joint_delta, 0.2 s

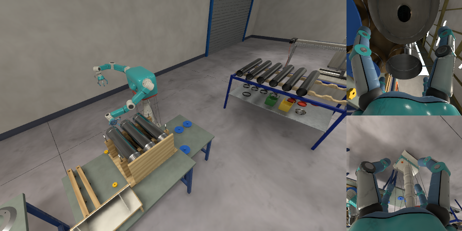R joints 54 84 -36 111 101 -102 -132, 390 -398 566, -3 5 -100, -99 13 4, 76, tips 0 -44 123, 44 0 123, 0 44 123, -44 0 123. L joints 50 -7 1 30 -84 -110 -30, 520 342 403, -7 100 0, -71 -5 71, 126, tips 0 82 118, 82 0 118, 0 -82 118, -82 0 118. Torso joints 518. Base. Camera 663 1646 1464, -44 -63 -64, -80 60 -4

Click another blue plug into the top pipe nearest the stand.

R500501500501501500501501t500499500i501500500m500500500r500500500 L470498486560489502468500t500497502i496500502m500504502r504500502 B500500500
